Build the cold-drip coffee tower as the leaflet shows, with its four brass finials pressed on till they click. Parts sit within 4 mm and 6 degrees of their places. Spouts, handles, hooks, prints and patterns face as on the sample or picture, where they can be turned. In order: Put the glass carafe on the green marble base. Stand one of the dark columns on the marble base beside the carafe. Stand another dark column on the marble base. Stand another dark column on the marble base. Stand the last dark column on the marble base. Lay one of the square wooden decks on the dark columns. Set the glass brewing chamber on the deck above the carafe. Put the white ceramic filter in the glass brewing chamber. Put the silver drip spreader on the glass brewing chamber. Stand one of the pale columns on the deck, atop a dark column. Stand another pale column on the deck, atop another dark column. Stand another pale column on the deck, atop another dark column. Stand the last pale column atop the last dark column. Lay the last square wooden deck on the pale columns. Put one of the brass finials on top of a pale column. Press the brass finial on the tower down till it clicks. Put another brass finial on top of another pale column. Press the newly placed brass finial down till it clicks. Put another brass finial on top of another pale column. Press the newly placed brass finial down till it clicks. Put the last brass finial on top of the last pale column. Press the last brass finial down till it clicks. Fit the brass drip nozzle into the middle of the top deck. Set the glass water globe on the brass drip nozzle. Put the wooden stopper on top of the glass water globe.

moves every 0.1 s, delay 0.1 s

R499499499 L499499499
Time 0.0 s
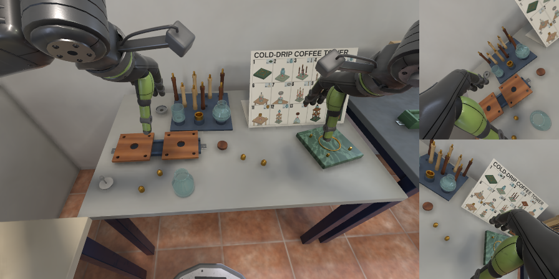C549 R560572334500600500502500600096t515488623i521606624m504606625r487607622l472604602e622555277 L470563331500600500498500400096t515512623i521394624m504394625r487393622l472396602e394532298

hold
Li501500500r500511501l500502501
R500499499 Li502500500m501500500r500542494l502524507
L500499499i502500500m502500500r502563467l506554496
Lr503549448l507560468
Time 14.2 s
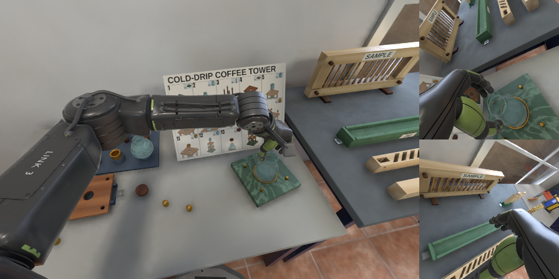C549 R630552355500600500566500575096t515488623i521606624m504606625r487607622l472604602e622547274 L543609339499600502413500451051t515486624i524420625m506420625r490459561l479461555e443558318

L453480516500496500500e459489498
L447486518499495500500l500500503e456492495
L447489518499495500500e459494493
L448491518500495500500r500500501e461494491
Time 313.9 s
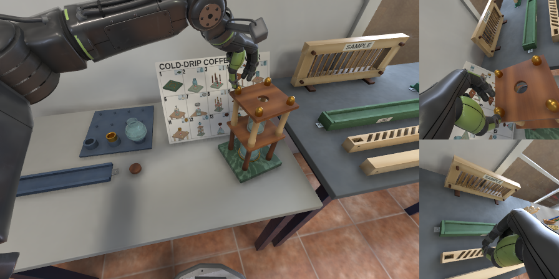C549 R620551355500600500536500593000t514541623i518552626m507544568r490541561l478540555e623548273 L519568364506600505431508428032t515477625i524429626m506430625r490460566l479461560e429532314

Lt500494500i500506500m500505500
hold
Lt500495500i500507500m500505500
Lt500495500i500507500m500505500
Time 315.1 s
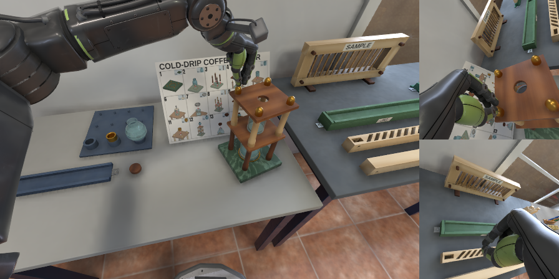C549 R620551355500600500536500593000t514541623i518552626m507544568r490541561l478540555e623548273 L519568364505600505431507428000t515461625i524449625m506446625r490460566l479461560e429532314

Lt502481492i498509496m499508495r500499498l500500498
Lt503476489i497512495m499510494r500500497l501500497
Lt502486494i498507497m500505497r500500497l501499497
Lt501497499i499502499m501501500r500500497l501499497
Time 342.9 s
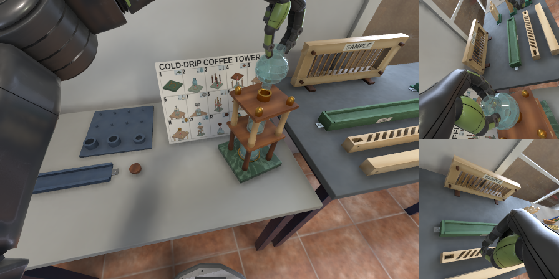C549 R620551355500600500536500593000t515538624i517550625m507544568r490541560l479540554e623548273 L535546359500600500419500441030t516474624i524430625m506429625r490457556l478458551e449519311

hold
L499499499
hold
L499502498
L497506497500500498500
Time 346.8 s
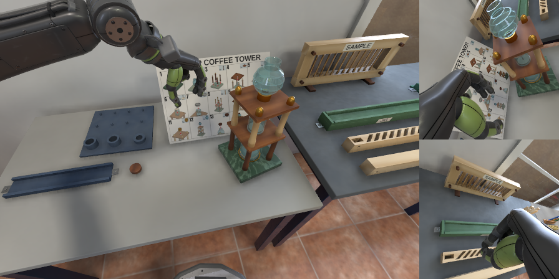C549 R621551355500600500536500593000t514537624i518548625m506544568r490541561l478540555e624549273 L481575351502600500432501427049t515486624i524421625m506421625r490460566l478461560e394535299

L457532493500495501500
L457532493500495500500
L457532493500495500500
L456533493500496501500e476514471
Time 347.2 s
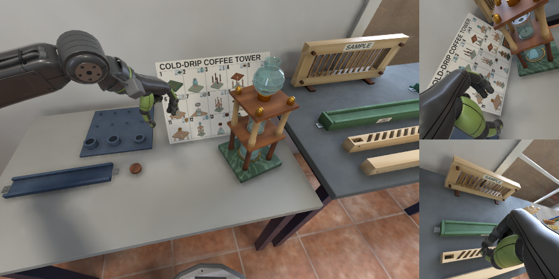C549 R621551355500600500536500593000t514537624i518548625m506544568r490542560l479540555e624549273 L463589348502600500437501422049t515486624i524421625m506421625r490460566l478461560e381544288

L457533494500496501500e479511471
Rt500503499 L460535494500495500500
L463538494500495500500
L466542495500495501500
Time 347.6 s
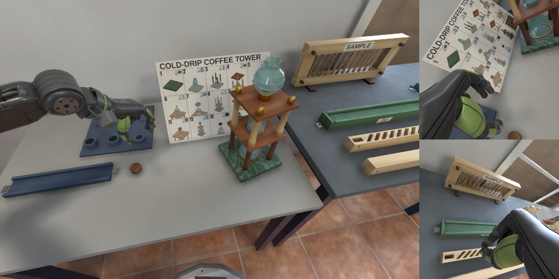C549 R621550355500600500536500593000t514537624i518548625m506544568r490542560l479540555e624548274 L446605346501600501443501418049t515485624i524421625m506421625r490460566l478461560e373549276

L471545496500495501500
Ri500502500 L478547496500496500500
L485547497500497500500
L491541498
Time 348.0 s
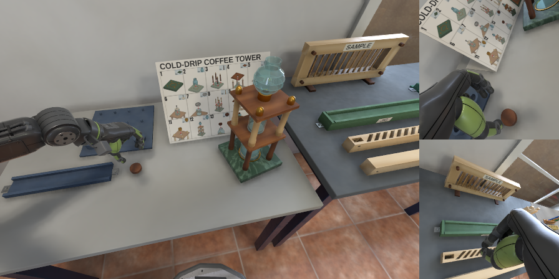C549 R621550355500600500536500593000t514537624i518548625m506544568r490542560l479540555e624548274 L436625344500600500448500415049t515485624i524421625m506421625r490460566l478461560e371556271

L496530499
L498518499
hold
hold
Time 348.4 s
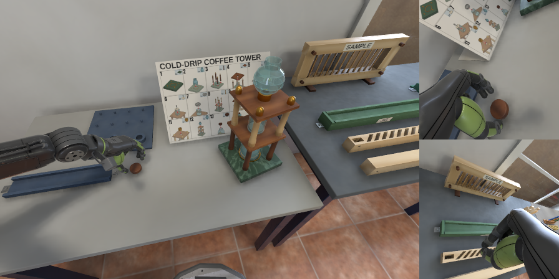C549 R621551355500600500536500593000t514537624i518548625m506544568r490542560l479540555e624548274 L435634344500600500448500415049t515485624i524421625m506421625r490460566l478461560e372559272

hold
Ri500502500
Ri500502500 L500499500
Ri500502500 L501499500
Ri500502500 L501499500
Ri500502500
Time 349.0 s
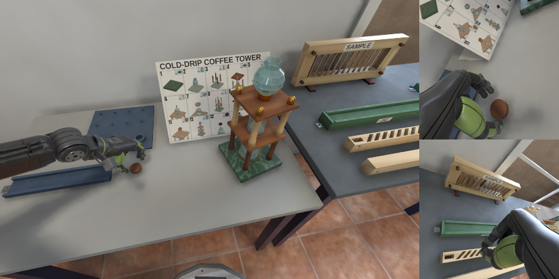C549 R621551355500600500536500593000t514537624i518548625m506544568r490542560l479540555e624548274 L435634344500600500448500415049t515485624i524421625m506421625r490460566l478461560e372559272

Ri500502500
Ri500502500
Ri500502500 L499500499
Ri500502500 L499505498e501499502
Ri500502500 L499511497e502499504
Ri500502500 L500512498e502503503
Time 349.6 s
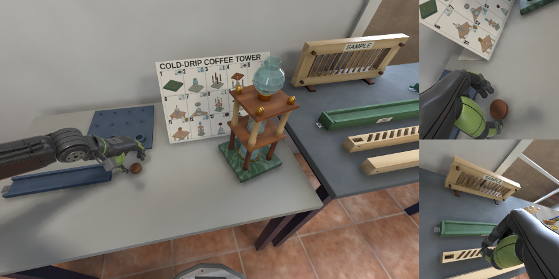C549 R621551355500600500536500593000t514537624i518548625m506544568r490542560l479540555e624548274 L435636344500600500448500415049t515485624i524421625m506421625r490460566l478461560e372558273

Ri500502500 L500511499
Ri500502500 L500507499
Ri500502500
Ri500502500
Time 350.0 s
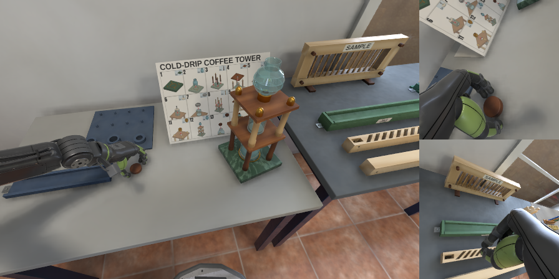C549 R621551355500600500536500593000t514537624i519548625m506544568r490542560l479540555e624549273 L435640344500600500448500415049t515485624i524421625m506421625r490460566l478461560e373560273

Ri500502500
Ri500502500 Lt500494500i500506500m500506500
Ri500502500 Lt500498500i500503500m500503500
Ri500502500 Lt500491499i499504500m500504499r500500499l501500499
Ri500502500 Lt500497500i500504500m500504500r500500501l501500500
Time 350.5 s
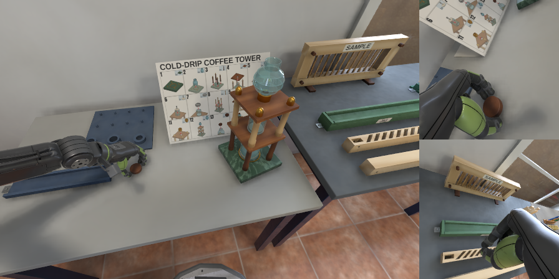C549 R621551355500600500536500593000t514537624i519548625m506544568r490542560l479540555e624549273 L435640344500600500448500415041t515481624i524425625m506425625r490460565l479461560e373560273

Ri500502500 Lt500497501r500500501
Ri500502500 Lt500498501i500504501m500504501
Lt500497500i500504500m500505500
Lt500499500i500502500m500501500
Lt501487497i499505499m500505498r500499498l500500499
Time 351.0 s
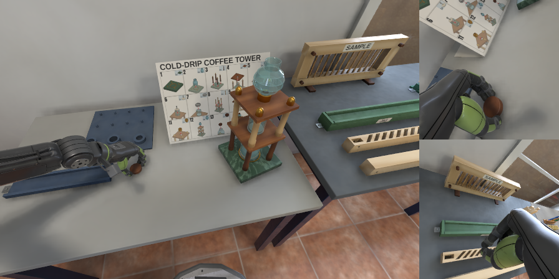C549 R621551355500600500536500593000t514537624i519548625m506544568r490542560l479540555e624549273 L435640344500600500448500415034t515479625i524430626m506430626r490460566l479461560e373560273

Lt502474493i498510497m500510496r500500497l500500497
L499498499t503468489i498514496m500514494r500500497
L500490499t502470490r500500497l501500497
L502479500t502470490i498516496m500516495r500500497
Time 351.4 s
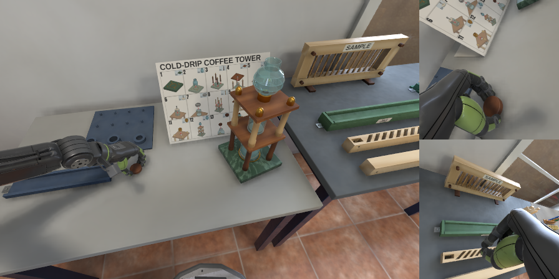C549 R621551355500600500536500593000t514537624i519548625m506544568r490542560l479540555e624549273 L435640344500600500448500415031t516476624i524430625m506430625r490460564l479461557e373560273

L507465501500501500500r500500497l501499498
L514455501500502500500t502471490i498515496m500515495r500500497l500500498
L522451502500503500500t502473491i498513496m500514494l500500498
L530453503500504500500t502476493i499512497m499512496r500499497l500500498
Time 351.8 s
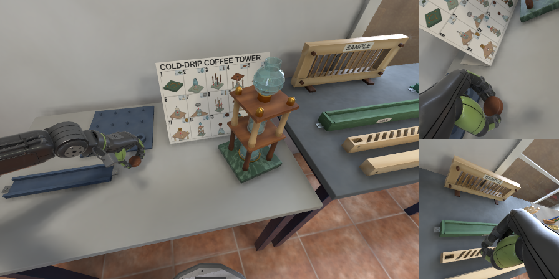C549 R621551355500600500536500593000t514537624i519548625m506544568r490542560l479540555e624549273 L439624345500600500446501416031t515476624i524431625m506430625r491460560l479461554e372555273

L536456505500505500500t501478494i499511497m499511496l500499498e512485524
Re500499499 L539459505500505500500t501479494i499510497e516483528
L540461505500505500500t501480495m500510497r499499499l500499499
L541462505500505500500t501481495i498510498l500499499
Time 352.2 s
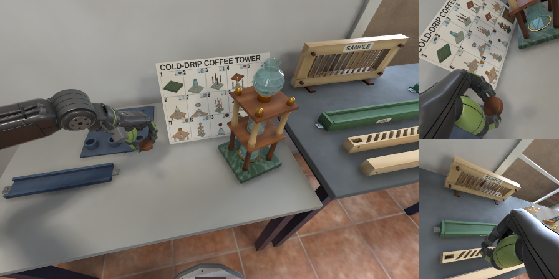C549 R621551355500600500536500593000t514537624i519548625m506544568r490542560l479540555e624548273 L454606347500600500441500420031t515476624i524430625m505431625r491459557l479460552e378549284

L541460506500505500500t501479494r499499499
L541461505500505500500t502478494i498511497m500511496r500499499l500499499
L540461505500505500500r500498499
L540461505500505499500e532478525
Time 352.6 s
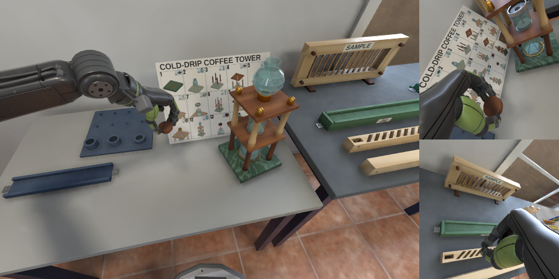C549 R621551355500600500536500593000t514537624i519548625m506544568r490542560l479540555e624548273 L472590349500600500435500424031t515476624i524430625m505431625r490458556l478458551e390542296

L541461506500505499500t502476493i498512497
L541461505500505500500t502475493m501512496
L540461505501505500500i498513497
L540461505501505499500
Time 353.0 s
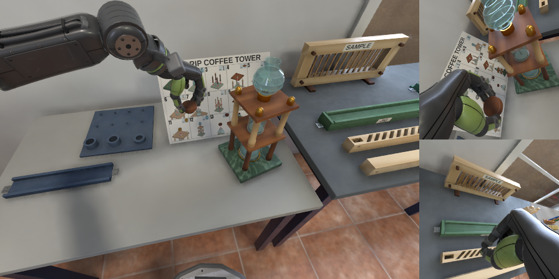C549 R621551355500600500536500593000t514537624i519548625m506544568r490542560l479540555e624548273 L490573352500600500429500429031t515476624i524430625m506431625r490457556l478458551e404533305

L540461505500505499500
L540461505500505500500e543478511
L540461506501505500500t501477493i498512497m500511496e545478508
L540460505501504500500e547481506
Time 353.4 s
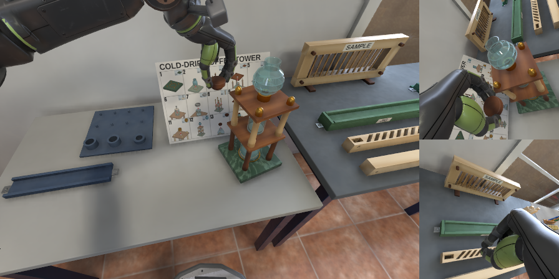C549 R621551355500600500536500593000t514537624i519548625m506544568r490542560l479540555e623548273 L508557355500600500424500435031t515476624i524431625m506431625r490457556l478458551e422524310

L539461505501504499500e549483504
L540462505500504499500t501478494i498511497e552483499
L540468505500504500500
L539477505e553488493
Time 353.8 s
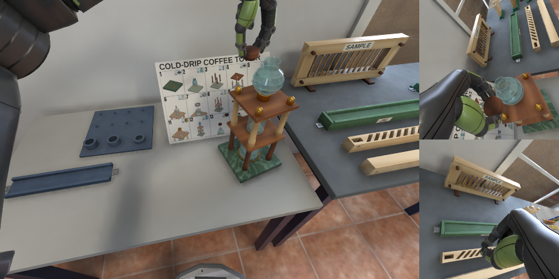C549 R620551355500600500536500593000t514537624i519548625m506544568r490542560l479540555e623548273 L526541357500600499420500440031t515476624i524430625m506431625r490457556l478458551e444517310

L526496503501501499500e531495496
L510511501501500499500
L499511501
L497503500
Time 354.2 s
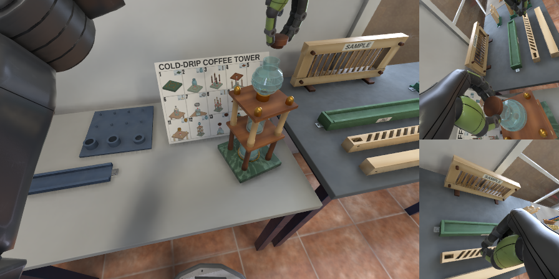C549 R620551355500600500536500593000t514537624i519548625m506544568r490542560l479540555e623548273 L535541358500600500419500441031t515477624i524431625m506431625r490457556l478458551e451516310

hold
hold
Rt500504499
L499499499
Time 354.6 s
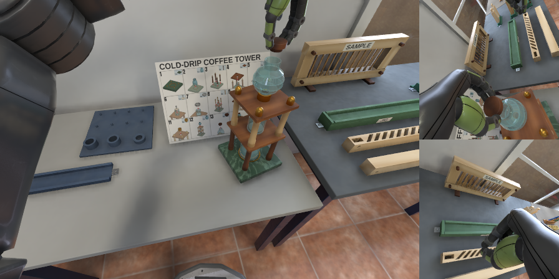C549 R620551355500600500536500593000t514537624i519548625m506544568r490542560l479540555e623548273 L535541359500600500419500441031t515477624i524431625m506431625r490457556l478458551e451516310

Ri499501500 L498501499
L499506499
Ri500501500 L499510499
L499511499
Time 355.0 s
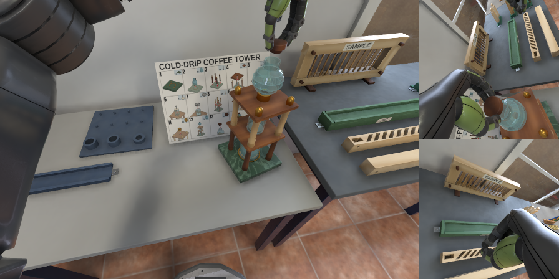C549 R620551355500600500536500593000t514537624i518548625m506544568r490542560l479540555e623548273 L535543359500600500419500441031t515477624i524431625m506431625r490457556l478458551e450518310

L498510499
L499510499
L499511499
L499511498
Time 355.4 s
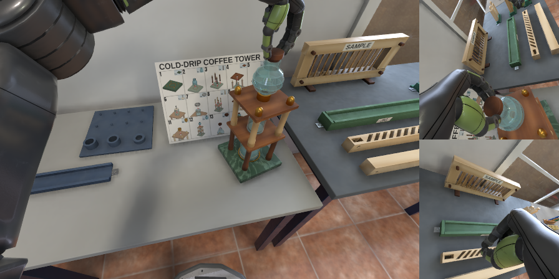C549 R620551355500600500536500593000t514537624i518548625m506544568r490542560l479540555e623548273 L535548359500600500419500441031t515477624i524431625m506431625r490457556l478458551e449520312

L498509498
L498506499500500500500t502477493
L499506500t503476493i499512497
Lt503474493m499512496
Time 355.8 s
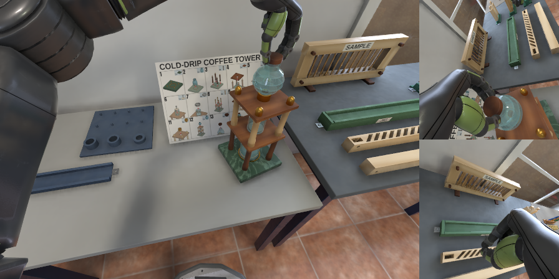C549 R620551355500600500536500593000t514537624i518548625m506544568r490542560l479540555e623548274 L535549359501600501419502441031t515477624i524431625m506431625r490457556l478458551e448521312

Lt503472491i498513496m499513495
L499504499t501486497i498507499m500507498
L499500499t500501500i499500500m501500500
L499497499t500502500i500498500m501497500
Ri500502500 L499497499t500503500i500496500m501496500
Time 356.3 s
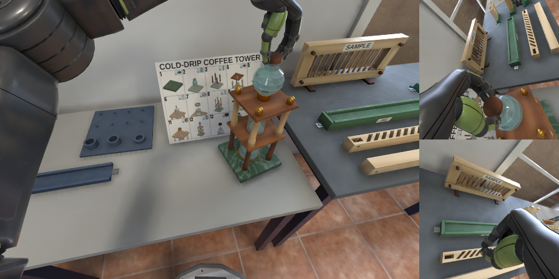C549 R620551355500600500536500593000t514537624i518548625m506544568r490542560l479540555e623548273 L535549359501600500419501441034t515479624i524430625m506430625r490457556l478458551e449520312

Ri500502500 L498493498t500509500i500489500m500489500r500501502l500501501
Ri500502500 L498486498t500520499i500481500m500481500r500504504l501503503
Rt501503499i500502500 L497479496t500515500m500485500r500501505l500501504
Ri500502500 L495473492r500501503l500501503
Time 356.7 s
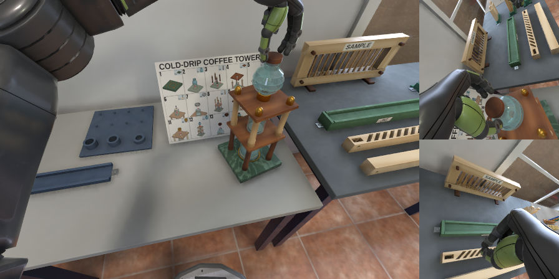C549 R620551355500600500536500593000t514537624i519548625m506544568r490542560l479540555e623548273 L535546359501600500419501441064t515493624i524414626m506415625r490460559l478460553e449518311

Ri500502500 L488473483t500501500r500499504l501500505e490484493
Rt500503499i500502500 L478480472e472484493
Ri500502500 L472488465r500499503l501500504
Ri500502500 L471492465r500500502l500500502
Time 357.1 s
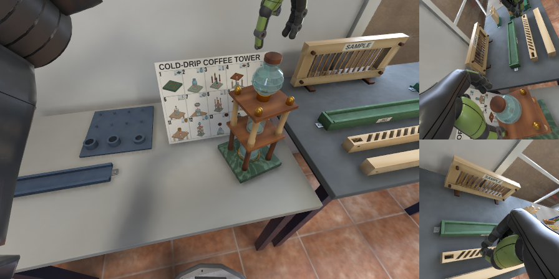C549 R620551355500600500536500593000t514537624i519548625m506544568r490542560l479540555e623548273 L529537350501600501419501441072t515496624i524410625m506410625r490459563l479461558e438513308

Ri500502500 L477493470
L484495478r500501501
L491497487r500501501
L495499494
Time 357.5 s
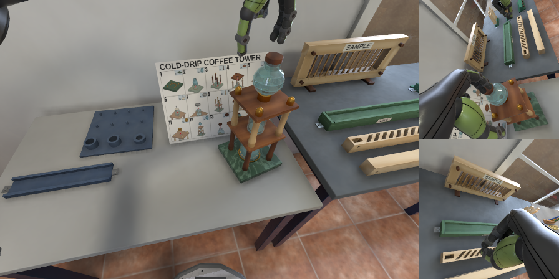C549 R620551355500600500536500593000t514537624i519548625m506544568r490542560l479540555e623548273 L521534339501600501419501441071t515496624i524410625m506410625r490459565l479461560e430511306

L498499498
hold
hold
hold
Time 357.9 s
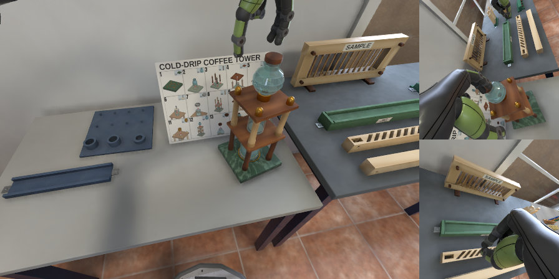C549 R620551355500600500536500593000t514537624i519548625m506544568r490542560l479540555e623548273 L520534339501600500419501441071t515496624i524410625m506410625r490460566l479461560e429511306

hold
L498499498
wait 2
L499499498
hold
Ri500502500 L499499499
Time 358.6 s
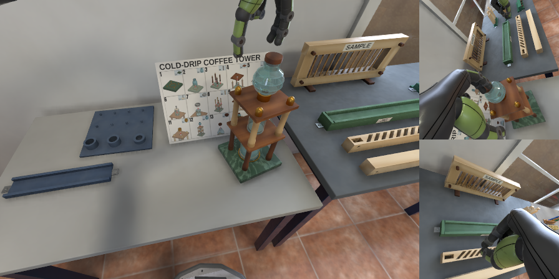C549 R620551355500600500536500593000t514537624i519548625m506544568r490542560l479540555e623548273 L520534338501600500419501441071t515496624i524410625m506410625r490460566l479461560e429511306

Rt500494501i499511503m500500501r500499501l500500501
Rt499477502i498531504m500500504r500500502l500499502
Rt500467501i497537502m500500506r500500502l501498503
Rt501473499i498533498r500500502l501499503
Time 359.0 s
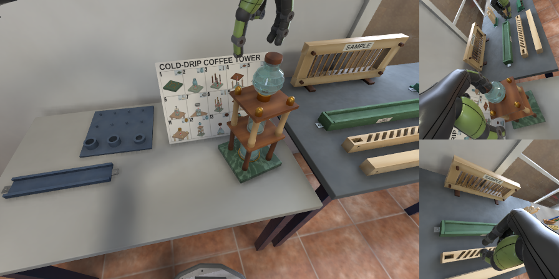C549 R620551355500600500536500593017t514523626i517567629m506544571r490541562l479539556e623548273 L520534339501600500419501441071t515496624i524410625m506410625r490460566l479461560e429511306

Ri499521497r500500502l500500502
Ri499512497r500500502
Rt500499500i499506498r500500502l500500501
Ri499505498
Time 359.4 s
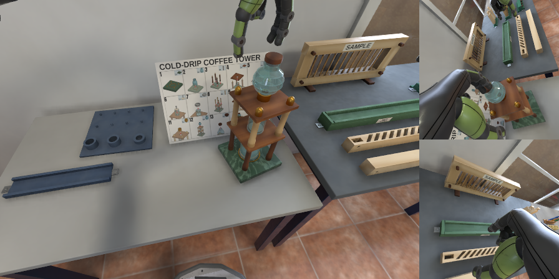C549 R620551355500600500536500593048t515503624i515588628m506544574r490541565l479539559e623548273 L520534339501600500419501441071t515496624i524410625m506410625r490460566l479461560e429511306

Rt500501500i500504498r500499501
Ri500504498
Ri500504498
Rt500501500i500504497
hold
Ri500499497
Ri500499499
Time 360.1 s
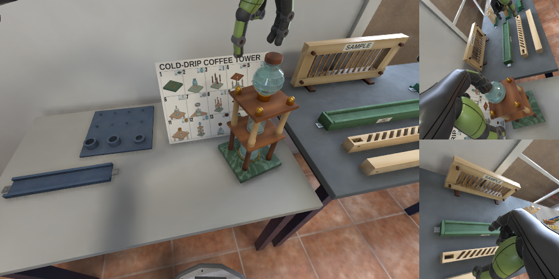C549 R620551355500600500536500593048t515504624i515591626m506544574r490540566l479539559e623548273 L520534339501600500419501441071t515496624i524410625m506410625r490460566l479461560e429511306

hold
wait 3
R497498499
hold
hold
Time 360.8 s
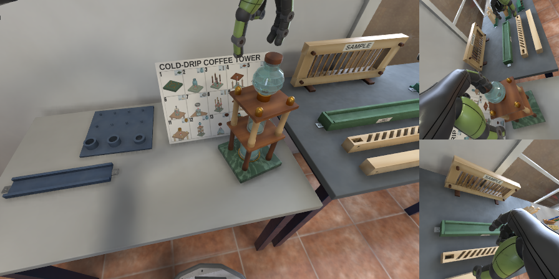C549 R620551355500600500536500593047t515504624i515589625m506544574r490540566l479539559e623548273 L520534339501600500419501441071t515496624i524410625m506410625r490460566l479461560e429511306

hold
hold
hold
hold
